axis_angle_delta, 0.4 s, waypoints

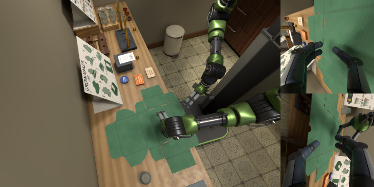R 310 41 859, 76 43 -49, 42 25 87, 40, tips 0 -29 146, 12 28 146, -12 28 146. L 480 72 850, 1 -72 -69, -2 69 -72, 25, tips 0 22 146, 12 -20 147, -12 -20 147. Base. Camera 629 297 1619, -9 -47 -88, -97 25 -4

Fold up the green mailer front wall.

right position: -2.3 1.3 0.0; rotation: 0.83 -0.52 -0.20 1.2; gripper: 4.0; thumb: 0.0 -0.1 0.0; index: 0.0 0.0 0.0; middle: 0.0 0.0 0.0
left position: 0.1 0.0 0.0; rotation: -0.77 -0.63 0.02 0.2; gripper: 2.5; thumb: 0.0 0.0 0.0; index: 0.0 0.0 0.0; middle: 0.0 0.0 0.0
base: 0.0 0.0 0.0
